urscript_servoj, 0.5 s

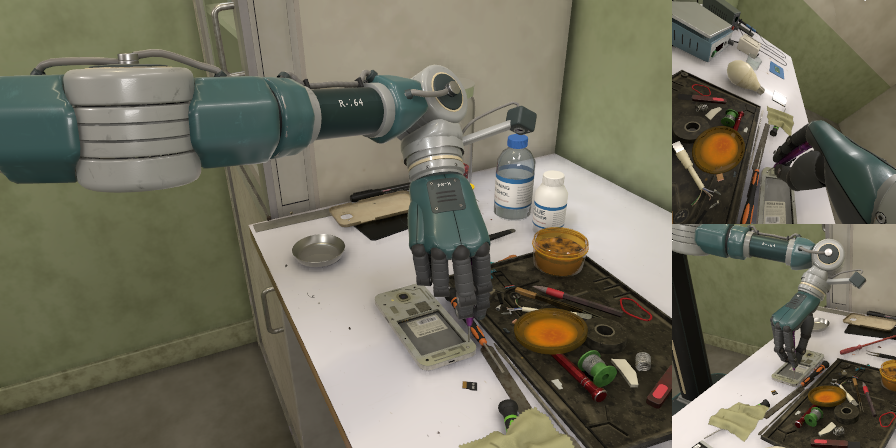R joints 88 24 -104 45 63 -104 129, 667 -332 64, 2 -13 -99, -32 -94 12, 0, tips 15 41 124, 24 56 126, 6 53 125, -10 41 62, -21 40 56. Torso joints 582. Camera 398 -757 447, 26 83 -49, 94 -33 -8
servoj([1.5387, 0.4273, -1.8136, 0.7841, 1.1003, -1.8177, 2.2515])
rq_move(255)
set_thumb([0.015, 0.041, 0.124])
set_index([0.024, 0.056, 0.126])
set_middle([0.006, 0.053, 0.125])
set_ring([-0.010, 0.041, 0.062])
set_little([-0.021, 0.040, 0.056])
set_torso([0.582])

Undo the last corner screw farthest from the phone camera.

servoj([1.5443, 0.4517, -1.8172, 0.8376, 1.0900, -1.8051, 2.2416])
rq_move(254)
set_thumb([0.015, 0.045, 0.123])
set_index([0.023, 0.051, 0.124])
set_middle([0.006, 0.054, 0.125])
